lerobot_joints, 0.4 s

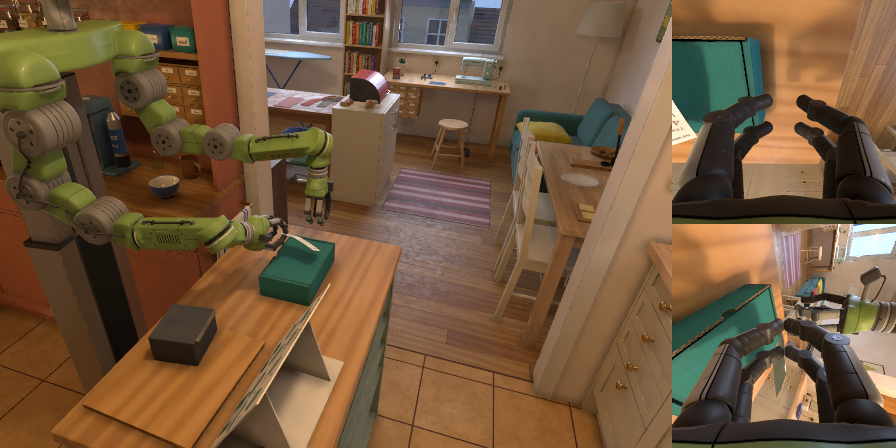R joints 2 -23 75 47 88 -91 -47, 561 -3 158, 33 84 -44, 16 41 90, 0, tips 18 -6 146, 18 7 146, -18 7 146, -18 -7 146. L joints -4 28 51 23 44 -126 -50, 644 160 125, 2 0 -100, 15 99 0, 26, tips 18 21 146, 18 -21 146, -18 -21 147, -18 21 146. Torso joints 805. Base. Camera 883 -1007 808, -13 85 -51, 98 17 3
{"right_j1.pos": 2.2, "right_j2.pos": -23.4, "right_j3.pos": 74.9, "right_j4.pos": 46.8, "right_j5.pos": 87.8, "right_j6.pos": -91.0, "right_j7.pos": -46.8, "right_grip.pos": 0, "right_thumb_x.pos": 18.4, "right_thumb_y.pos": -6.1, "right_thumb_z.pos": 146.1, "right_index_x.pos": 18.4, "right_index_y.pos": 7.1, "right_index_z.pos": 146.1, "right_middle_x.pos": -18.4, "right_middle_y.pos": 6.7, "right_middle_z.pos": 146.4, "right_ring_x.pos": -18.4, "right_ring_y.pos": -6.8, "right_ring_z.pos": 145.8, "left_j1.pos": -3.9, "left_j2.pos": 28.1, "left_j3.pos": 51.4, "left_j4.pos": 23.1, "left_j5.pos": 44.5, "left_j6.pos": -126.1, "left_j7.pos": -50.0, "left_grip.pos": 20, "left_thumb_x.pos": 18.3, "left_thumb_y.pos": 20.9, "left_thumb_z.pos": 146.5, "left_index_x.pos": 18.4, "left_index_y.pos": -20.6, "left_index_z.pos": 146.4, "left_middle_x.pos": -18.4, "left_middle_y.pos": -21.4, "left_middle_z.pos": 146.6, "left_ring_x.pos": -18.4, "left_ring_y.pos": 21.2, "left_ring_z.pos": 146.4, "t1.pos": 804.8, "forward.pos": 0.0, "left.pos": 0.0, "turn_left.pos": 0.0}

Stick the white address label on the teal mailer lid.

{"right_j1.pos": 2.3, "right_j2.pos": -23.2, "right_j3.pos": 74.9, "right_j4.pos": 46.7, "right_j5.pos": 87.8, "right_j6.pos": -91.2, "right_j7.pos": -46.7, "right_grip.pos": 0, "right_thumb_x.pos": 18.4, "right_thumb_y.pos": -4.0, "right_thumb_z.pos": 145.2, "right_index_x.pos": 18.4, "right_index_y.pos": 3.8, "right_index_z.pos": 144.9, "right_middle_x.pos": -18.4, "right_middle_y.pos": 2.5, "right_middle_z.pos": 144.9, "right_ring_x.pos": -18.4, "right_ring_y.pos": -3.4, "right_ring_z.pos": 144.2, "left_j1.pos": -3.9, "left_j2.pos": 28.1, "left_j3.pos": 51.3, "left_j4.pos": 23.1, "left_j5.pos": 44.5, "left_j6.pos": -126.1, "left_j7.pos": -50.0, "left_grip.pos": 20, "left_thumb_x.pos": 18.3, "left_thumb_y.pos": 20.8, "left_thumb_z.pos": 146.1, "left_index_x.pos": 18.4, "left_index_y.pos": -20.9, "left_index_z.pos": 146.5, "left_middle_x.pos": -18.4, "left_middle_y.pos": -21.4, "left_middle_z.pos": 146.2, "left_ring_x.pos": -18.4, "left_ring_y.pos": 21.5, "left_ring_z.pos": 146.5, "t1.pos": 804.8, "forward.pos": 0.0, "left.pos": -0.1, "turn_left.pos": 0.0}
